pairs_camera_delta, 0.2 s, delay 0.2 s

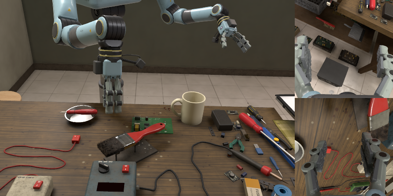R -112 29 829, -4 97 22, 40 22 -89, 60. L 398 -220 1245, 20 86 -47, -91 -1 -41, 104. Camera 567, 3 -86 -50

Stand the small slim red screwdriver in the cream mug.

R: position x=-64 y=-30 z=+90 rotation rx=-0.5 ry=+15.0 rz=+9.6 | L: position x=+0 y=+0 z=+0 rotation rx=+0.0 ry=-0.1 rz=-0.1
